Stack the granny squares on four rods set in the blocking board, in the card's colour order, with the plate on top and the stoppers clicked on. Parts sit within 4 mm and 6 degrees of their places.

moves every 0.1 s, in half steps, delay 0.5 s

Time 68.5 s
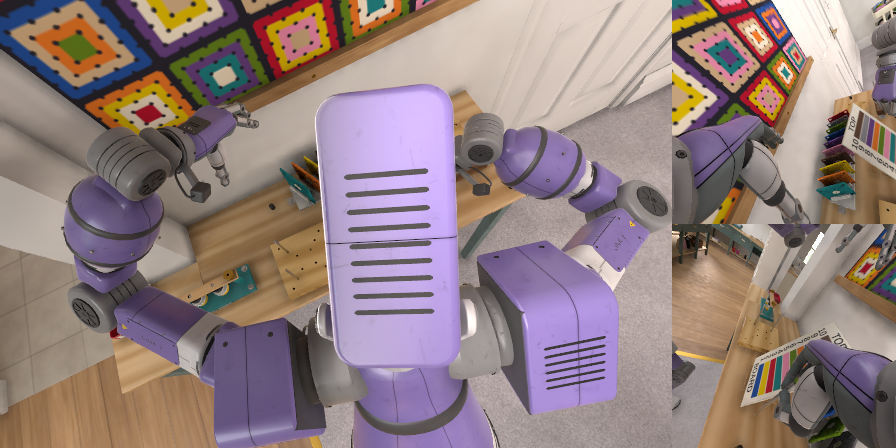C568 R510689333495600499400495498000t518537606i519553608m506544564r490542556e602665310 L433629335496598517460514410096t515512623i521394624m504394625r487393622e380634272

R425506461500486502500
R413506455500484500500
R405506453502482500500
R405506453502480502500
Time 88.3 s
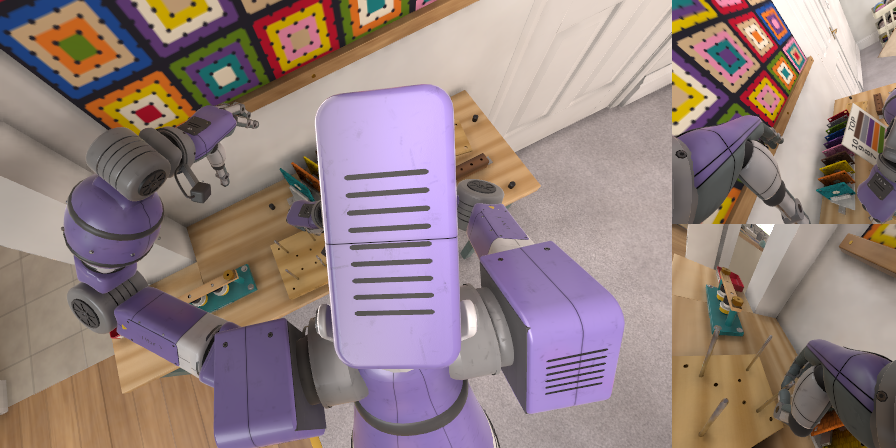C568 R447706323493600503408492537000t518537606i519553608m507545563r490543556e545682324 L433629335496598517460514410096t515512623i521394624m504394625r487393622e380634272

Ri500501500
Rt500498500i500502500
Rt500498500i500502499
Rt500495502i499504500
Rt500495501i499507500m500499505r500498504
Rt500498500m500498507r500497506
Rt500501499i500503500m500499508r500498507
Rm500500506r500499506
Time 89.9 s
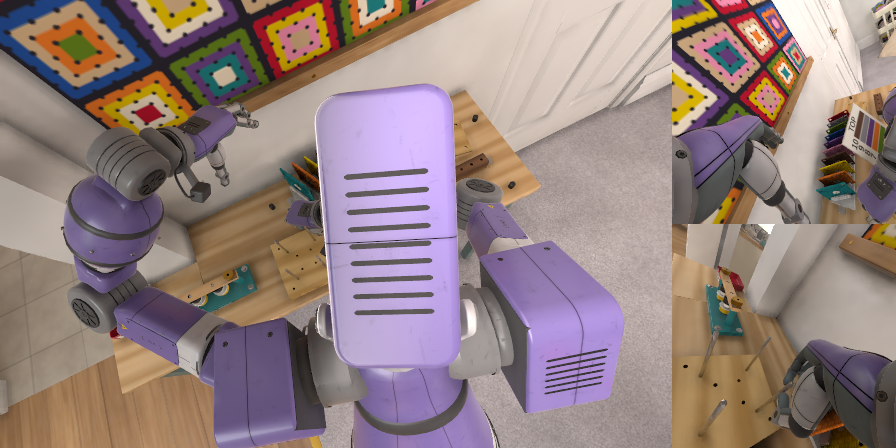C568 R447705323494600503408493537005t518532606i518561608m506544573r490541566e544681325 L433629335497598517460514410096t515512623i521394624m504394625r487393622e380634272

R500498500
hold
hold
Rt500503500i500496500
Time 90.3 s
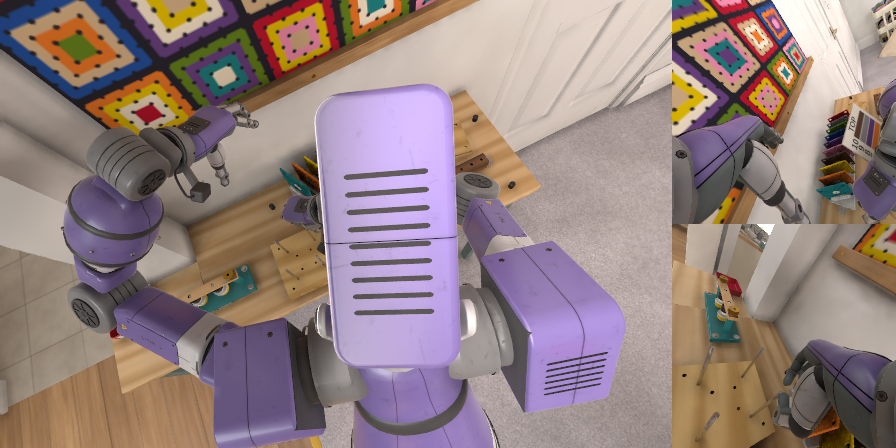C568 R447697323494600504407493537005t518533606i518561608m506543574r490541566e541678327 L433629335497598517460514410096t515512623i521394624m504394625r487393622e380634272

Rt499505500i500495500
Ri500495500
Rt500502500i501495500
Ri501495500
Rt501501500i501495499
Rt500502500
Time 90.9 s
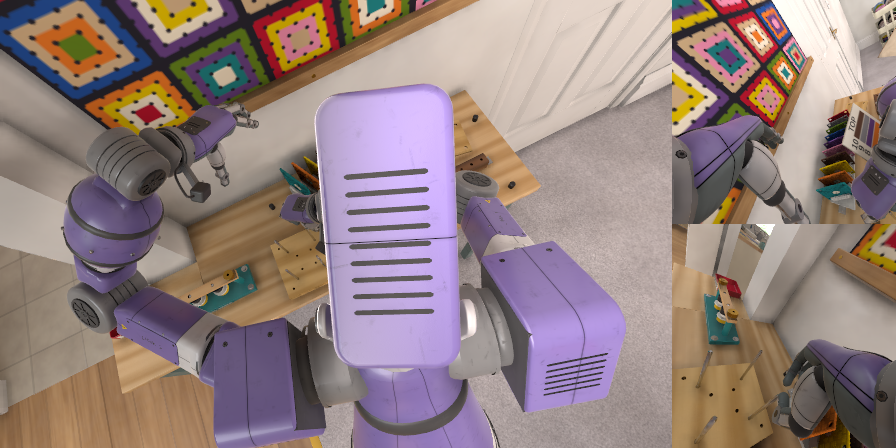C568 R447697323494600503408493537000t517536606i518558608m507543574r490541566e541678327 L433629335497598517460514410096t515512623i521394624m504394625r487393622e380634272

Rt500503501i500498500
Rt500504500
R500504500t500504500
R500506500t500502498i500497498
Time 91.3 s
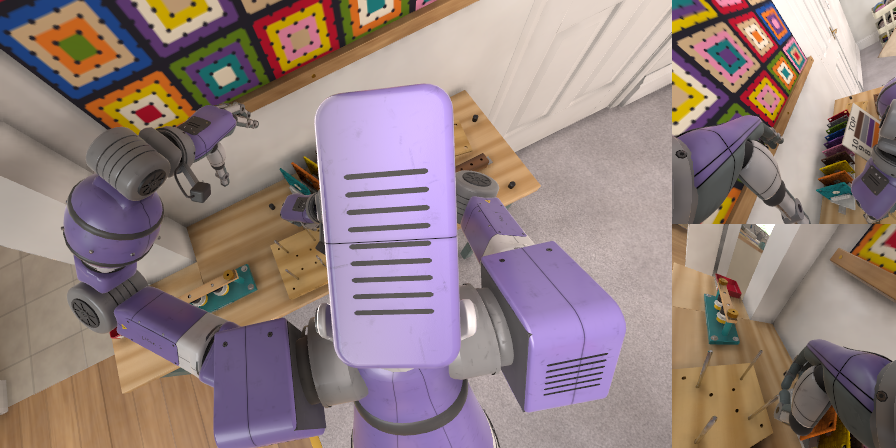C568 R447697323494600503408493537000t518538606i519552608m507543574r490541566e541678327 L433629335497598517460514410096t515512623i521394624m504394625r487393622e380634272

R500508500t500502498m500500498r500500497
R500506498m500500497
R500506498m500500497r500500497
R500508500m500500497r500500497
R500510500m500500497r500501498
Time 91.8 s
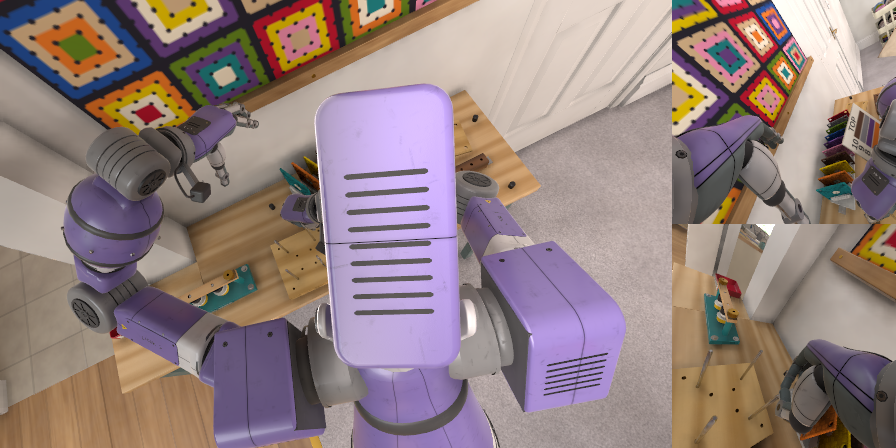C568 R447697323494600503408493537000t517540607i519552608m507543574r490541566e541679327 L433629335497598517460514410096t515512623i521394624m504394625r487393622e380634272

R500508500
R500510500t501505498i501495498
R500510500t502509496i502491495m500500499r500500499
R502508498t502512494i502489493m500500497r500500497
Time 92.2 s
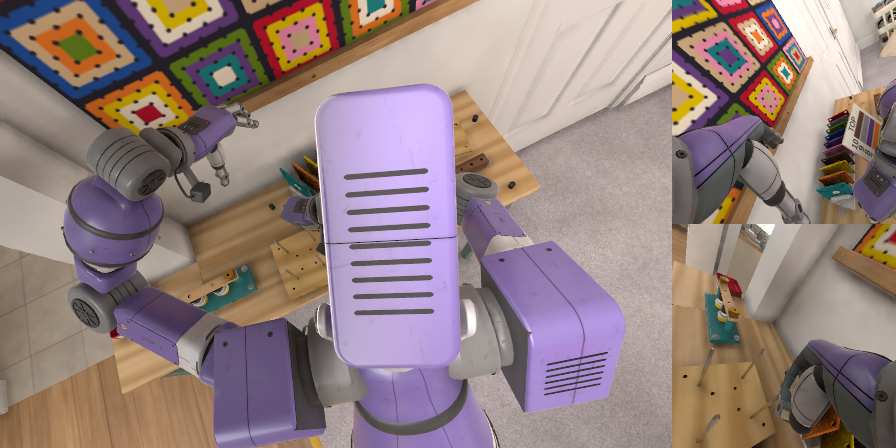C568 R447699323494600503408493537000t517540606i519551608m507543570r490541562e542679326 L433629335497598517460514410096t515512623i521394624m504394625r487393622e380634272

R504508496
R504510496i502490494m500500497r500501497
R502512498m500501498
R500516498m500501498r500501498
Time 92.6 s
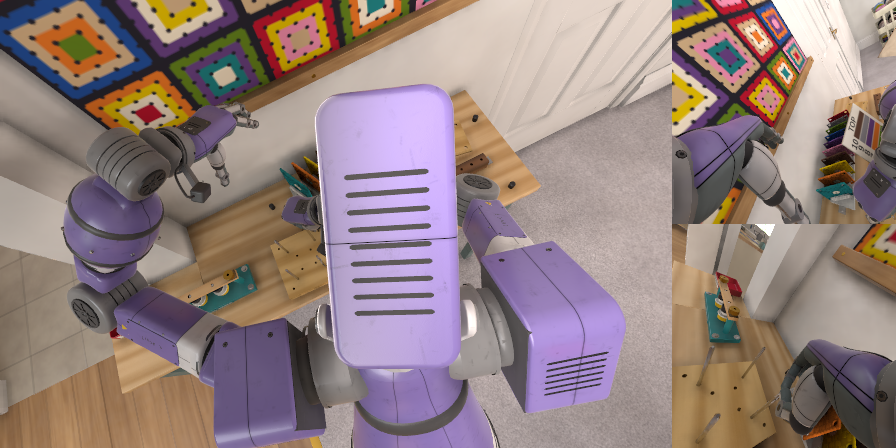C568 R447699323493600504408492537000t517540605i519551607m507544568r490541561e542680326 L433629335496598517460514410096t515512623i521394624m504394625r487393622e380634272

R500518500m500501498
hold
Rt502511495
Rt501505498i501495498m500501497r499501498
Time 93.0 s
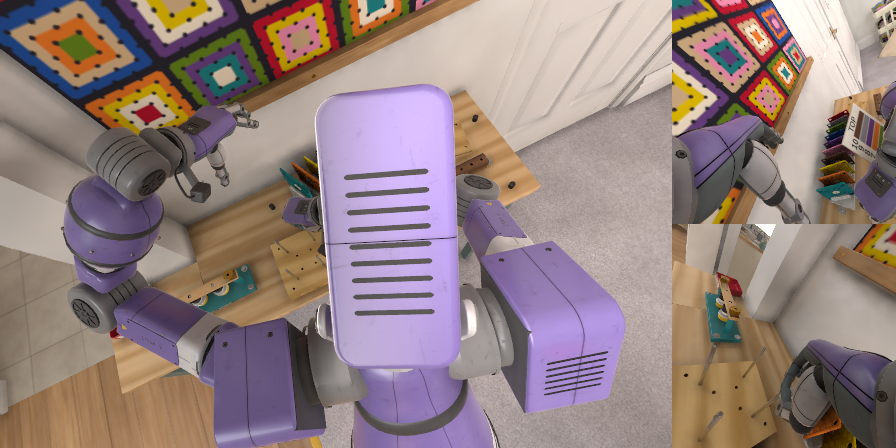C568 R447699322493600504408492537000t517541605i520550607m507544565r490542557e542680326 L433629335496598517460514410096t515512623i521394624m504394625r487393622e380634272

Rt500501500i500499500m500501498
Rm500500501r500500501
Rt500503499i500497499m500499505r500499504
Rt501507497i501493497
Rt502509495i502491495m500500502r500500501
R502512500t501506498i501494498m500500497r500501498
